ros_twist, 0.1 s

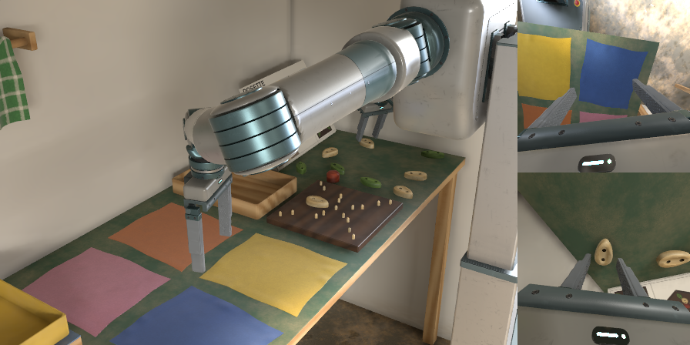R 523 -652 38, 32 -20 -93, 53 85 0, 58. L 337 472 222, 0 0 -100, -27 96 0, 128. Base. Camera -357 1290 890, 52 -74 -43, -82 -57 -2

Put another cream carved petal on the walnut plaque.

right_twist: {linear: {x: 0.002, y: -0.002, z: -0.042}, angular: {x: 0.00, y: 0.00, z: 0.00}}
right_gripper: {position: 0.058}
left_twist: {linear: {x: 0.000, y: 0.000, z: 0.000}, angular: {x: 0.00, y: 0.00, z: 0.00}}
left_gripper: {position: 0.128}
cmd_vel: {linear: {x: 0.000, y: 0.000}, angular: {z: 0.00}}
